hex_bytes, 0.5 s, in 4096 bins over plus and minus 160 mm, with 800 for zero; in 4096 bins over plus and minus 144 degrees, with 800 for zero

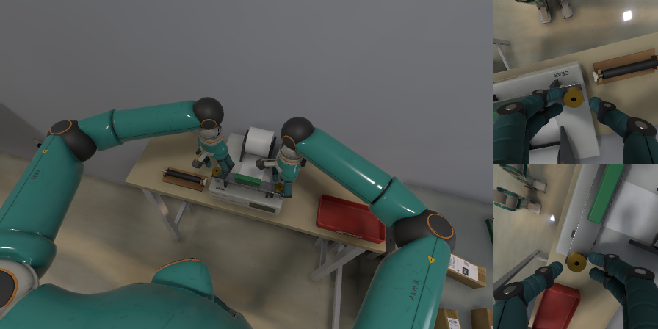R 127 663 365, 0 100 0, -13 0 99, 34, tips 0 -26 145, 12 25 146, -12 25 147. L -69 663 420, 1 100 1, -85 0 53, 34, tips 0 26 146, 12 -25 147, -12 -25 147. Base. Camera 1586, 3 84 55, 100 -4 0

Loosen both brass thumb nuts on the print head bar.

80B8138437FD7FAB90BAB8008008008008008008008008007EE7F4838800802B85B9F800800800800800800800800800800800800
